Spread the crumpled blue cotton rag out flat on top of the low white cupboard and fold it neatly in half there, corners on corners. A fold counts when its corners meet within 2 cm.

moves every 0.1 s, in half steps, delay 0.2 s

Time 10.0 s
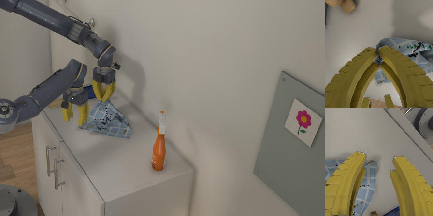C532 R432766628499600500406499534047e380720560 L456758663500600500590500456000e416712738

R508544515
R504538506501498498500
R500522500
hold
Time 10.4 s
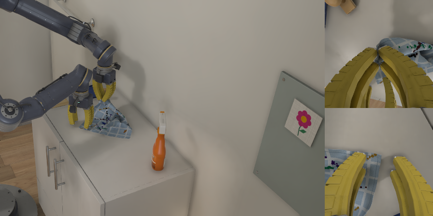C532 R435775632500600500404500529046e379726568 L456758663500600500590500456000e416712738

R498508499
hold
hold
hold
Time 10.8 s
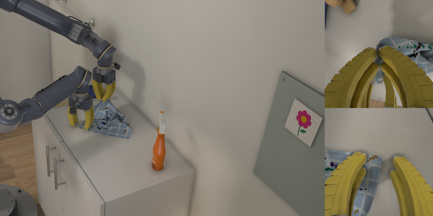C532 R435776632501600500404501529046e378726568 L456758663500600500590500456000e416712738

hold
hold
hold
hold
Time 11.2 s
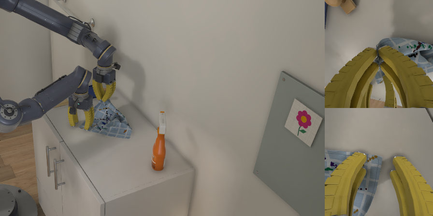C532 R435776632501600500404501529046e378726568 L456758663500600500590500456000e416712738

hold
hold
hold
hold
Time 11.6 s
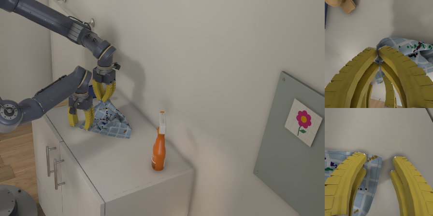C532 R435776632501600500404501529046e378726568 L456758663500600500590500456000e416712738

hold
hold
hold
hold
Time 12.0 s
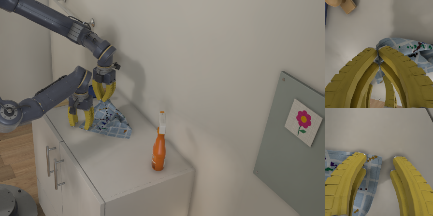C532 R435776632501600500404501529046e378726568 L456758663500600500590500456000e416712738

hold
hold
hold
hold
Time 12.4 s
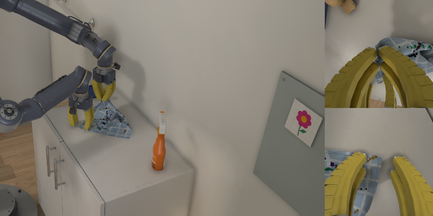C532 R435776632501600500404501529046e378726568 L456758663500600500590500456000e416712738

hold
hold
hold
hold
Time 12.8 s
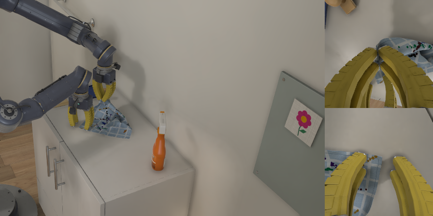C532 R435776632501600500404501529046e378726568 L456758663500600500590500456000e416712738

hold
hold
hold
hold
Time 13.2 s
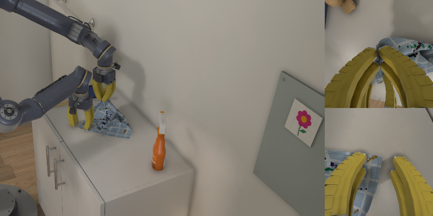C532 R435776632501600500404501529046e378726568 L456758663500600500590500456000e416712738

hold
hold
hold
hold
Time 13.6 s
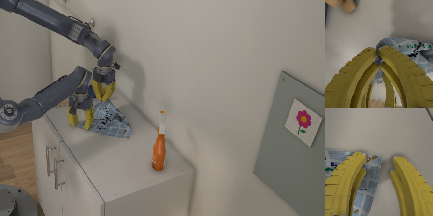C532 R435776632501600500404501529046e378726568 L456758663500600500590500456000e416712738

hold
hold
R498508499499500502460
R501508498499500502460
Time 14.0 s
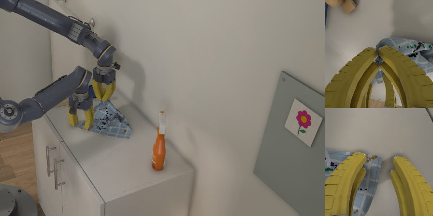C532 R435776632501600500404501529046e378726568 L456758663500600500590500456000e416712738

R503508499501500503460
R504510497
R504510497
R501510498499500502460
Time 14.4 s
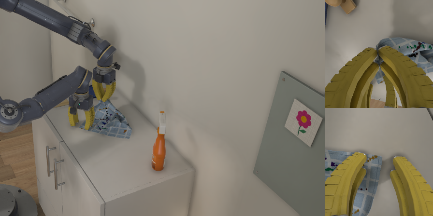C532 R436776632501600500404501529042e378726568 L456758663500600500590500456000e416712738

R501510498499500502468
hold
hold
R498500499502502501500 L501496498
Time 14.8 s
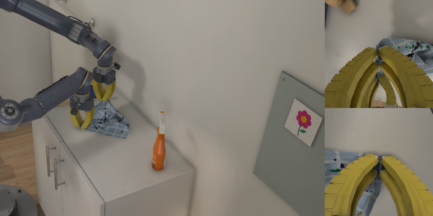C532 R437776632501600500404501529000e379726568 L456758663500600500590500456000e416712738

R494480495500508500500 L502482492498506499500
R490454489496514498500 L505464485496512498500e509488491
R490428484495520497500 L506448478497516496500e513480486
R488416483497524496500 L508440475495518496500
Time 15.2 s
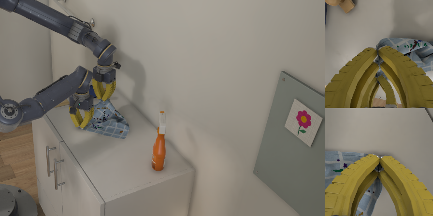C532 R435772631501600499406502534000e380723566 L456755661501600499588499452000e417711737

R486410482495526496500 L509434471495520496500
R484410479495528497500e529422463 L507434470495520496500
R484410479495528497500e528416465 L508436469495522496500
R484410479495530497500e528408465 L508440469494522495500
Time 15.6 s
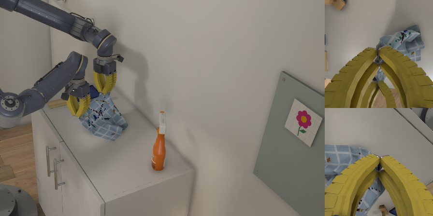C532 R432753627505600495414506551000e385709557 L458741655504600495580494440000e421704734

R484410479495532496500e525402466 L509442467494524495500
R483412476496534494500e518400467 L510446465495526493500
R481418475496534494500e515402469 L510450465495526493500
R481424475495534496500e510404474 L508456464495524493500
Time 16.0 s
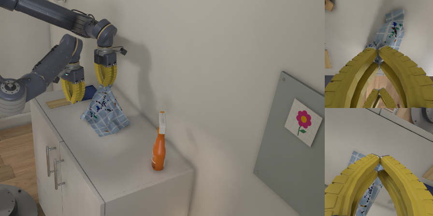C532 R429735622508599491429512569000e390689550 L460728648507599490567488427000e424698729

R484434479495530496500e507416481 L508462469496522494500
R486448482495524496500 L508470475497518496500
R492472489 L504484487499510497500
R499490497500504500500 L502494496
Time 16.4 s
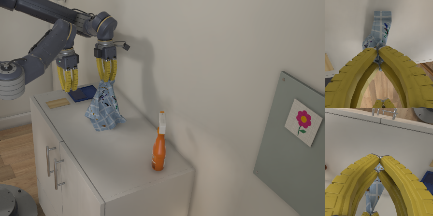C532 R425721618510598486446517582000e391672545 L462720641509599486554484417000e425695723

hold
R500500500
hold
hold
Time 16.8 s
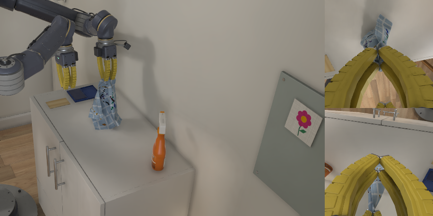C532 R425720617510598486447517583000e391670545 L462719641509599486553483417000e426695723

hold
hold
hold
hold
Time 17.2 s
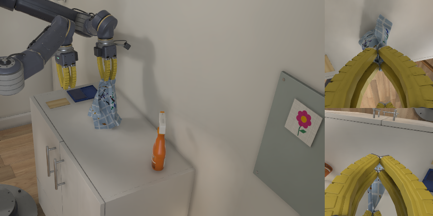C532 R425720617510598486447517583000e391670545 L462719641509599486553483417000e426695723

hold
hold
hold
hold
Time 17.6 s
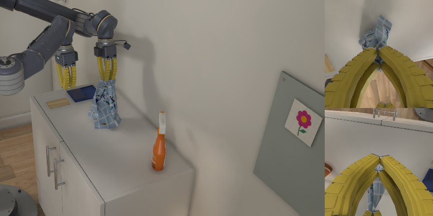C532 R425720617510598486447517583000e391670545 L462720641509599486553483417000e426695723

hold
hold
hold
hold
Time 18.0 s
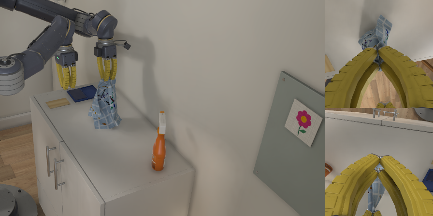C532 R425720617510598486447517583000e391670545 L462720641509599486553483417000e426695723

hold
hold
hold
hold
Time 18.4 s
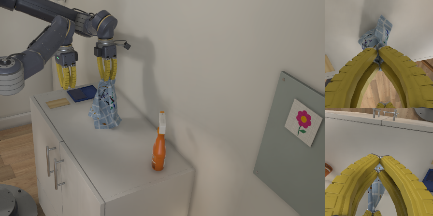C532 R425720617510598486447517583000e391670545 L462720641509599486553483417000e426695723

hold
hold
hold
hold
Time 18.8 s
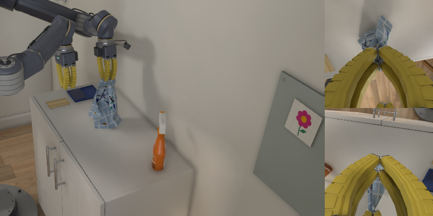C532 R425720617510598486447517583000e391670545 L462720641509599486553483417000e426695723

hold
hold
hold
hold
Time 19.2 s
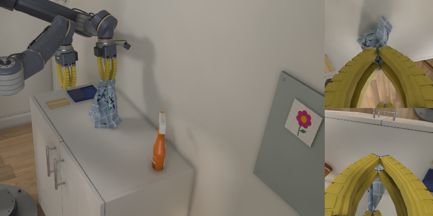C532 R425720617510598486447517583000e391670545 L462720641509599486553483417000e426695723

hold
hold
hold
hold
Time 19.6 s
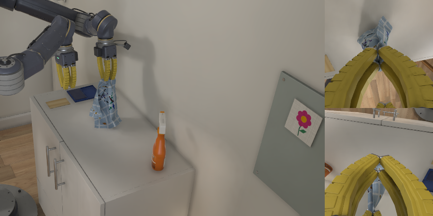C532 R425720617510598486447517583000e391670545 L462720641509599486553483417000e426695723

hold
hold
hold
hold
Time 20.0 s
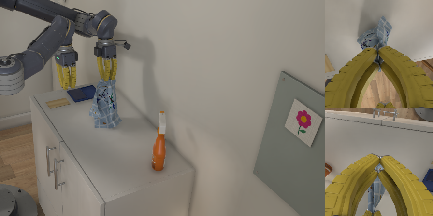C532 R425720617510598486447517583000e391670545 L462720641509599486553483417000e426695723

hold
hold
hold
hold
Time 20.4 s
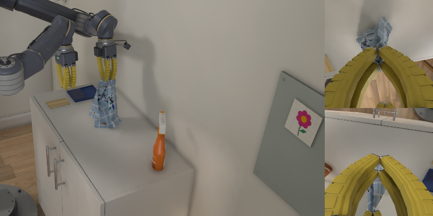C532 R425720617510598486447517583000e391670545 L462720641509599486553483417000e426695723

hold
hold
hold
hold
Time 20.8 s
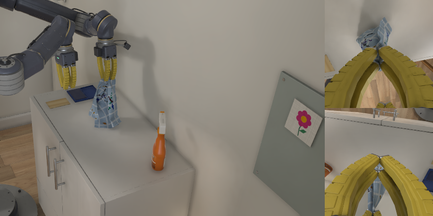C532 R425720617510598486447517583000e391670545 L462720641509599486553483417000e426695723

hold
hold
hold
hold
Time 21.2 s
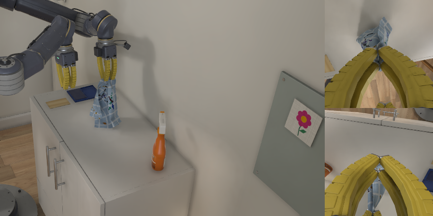C532 R425720617510598486447517583000e391670545 L462720641509599486553483417000e426695723

hold
hold
hold
hold
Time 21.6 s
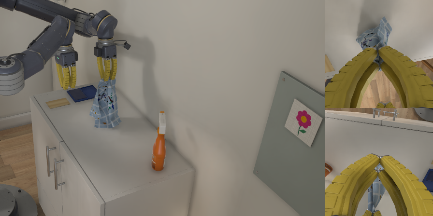C532 R425720617510598486447517583000e391670545 L462719641509599486553483417000e426695723

hold
hold
hold
hold
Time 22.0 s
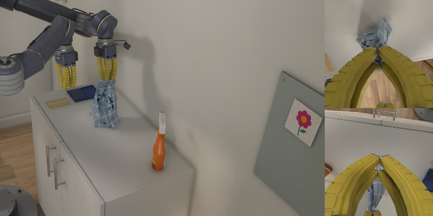C532 R425720617510598486447517583000e391670545 L462720641509599486553483417000e426695723

hold
hold
hold
hold
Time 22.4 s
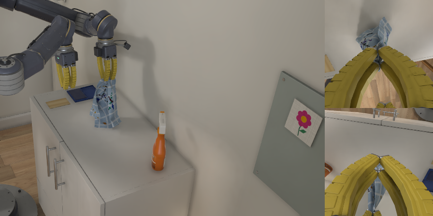C532 R425720617510598486447517583000e391670545 L462719641509599486553483417000e426695723

hold
hold
hold
hold
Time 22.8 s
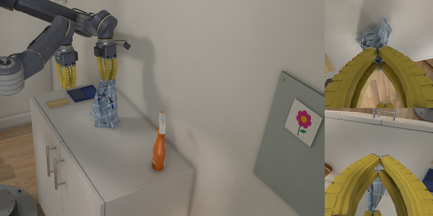C532 R425720617510598486447517583000e391670545 L462720641509599486553483417000e426695723

hold
hold
hold
hold
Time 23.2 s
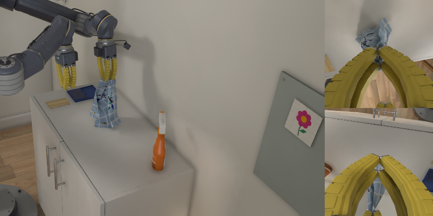C532 R425720617510598486447517583000e391670545 L462720641509599486553483417000e426695723

R498506495503496504540 L517486484
R496512489506494505540 L534470465
R494518484512490508540 L546456449502500501500
R493520483514488509540 L553452445504498502500e512452415
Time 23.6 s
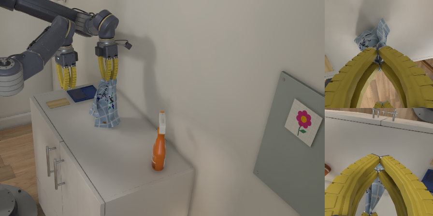C532 R424721616508599488445514582000e390673543 L466717637509599486553483417000e427692718

R491532482515486511540 L547462447504498502500
R489542481515484511540 L531482457505496503500
R488542488508484506540 L495520491505494503500
R491534491502486501537e483544494 L460554523505492503500
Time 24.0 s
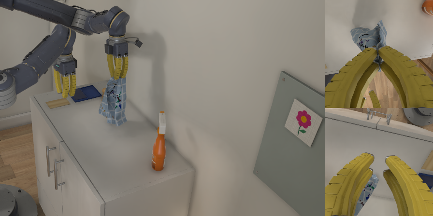C532 R422727613500600499436501577033e384684537 L475709627507599489554487417000e428683701

R492528498500486500500 L442574543505492504500
R493526497500488500500 L440574542505492504500
R493528497500490500500 L439574544505492504500
R492530498500490500500 L441574545505494504500e482554556
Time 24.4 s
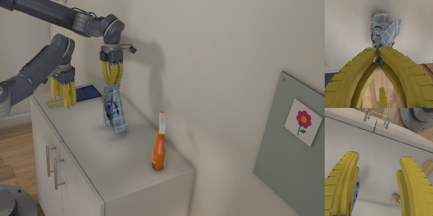C532 R421734611500600500429500570071e381691537 L465722633505600493559492420000e427691711

R495528497500490500500 L442574543505494504500e480554552
R495528497500488500500 L442574543506492505500e479548550
R495530497500486500500 L444572544506492505500e479542548
R492534498500486500500 L450568545505490507500e478538545
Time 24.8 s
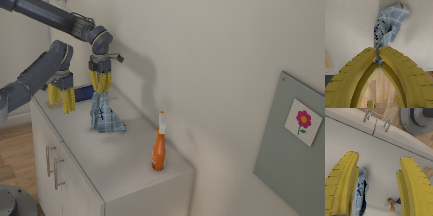C532 R419740611500600500423500564071e378698537 L452738643503600497564496423000e423702723

R492536498500488500500 L465560550504486506500e478536547
R494536499498490499500 L483552554503484504500e477534549
R496534500498492499500 L501542558502482501500
R496530500500492500500 L515534562500482500500
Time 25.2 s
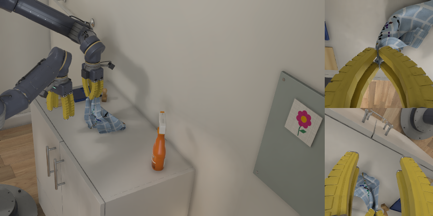C532 R418748611500600500417500557071e375705537 L444751653500600500571500429000e418711733

R496528503500490500500 L521528559500482500500
R496526503500490500500e485532508 L521524550500482500500
R497516501e488524506 L513514528
Re495508502 L504504511500496500500
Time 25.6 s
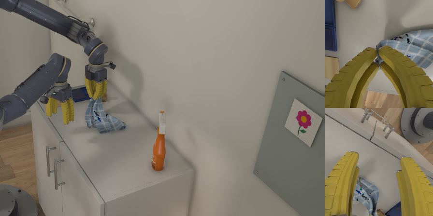C532 R417754611500600500414500551071e373711539 L448758665500600500580500440000e413714743

hold
R500500500
L500500500
hold
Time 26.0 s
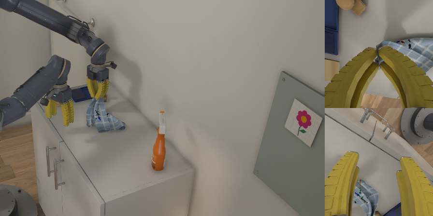C532 R417754611500600500414500550071e372712539 L448758667500600500581500441000e413714744

hold
hold
hold
hold
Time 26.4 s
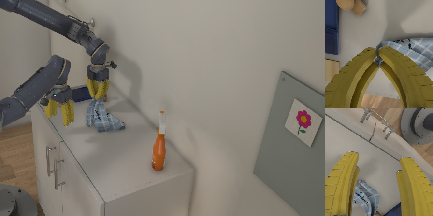C532 R417755611500600500414500550071e372712539 L448758667500600500581500441000e413714744

hold
hold
hold
hold
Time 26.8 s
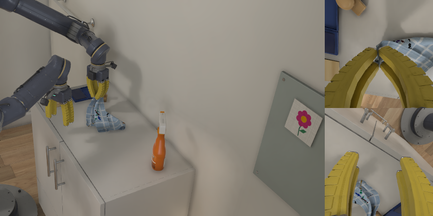C532 R417755611500600500414500550071e372712539 L448758667500600500581500441000e413714744

hold
hold
hold
hold
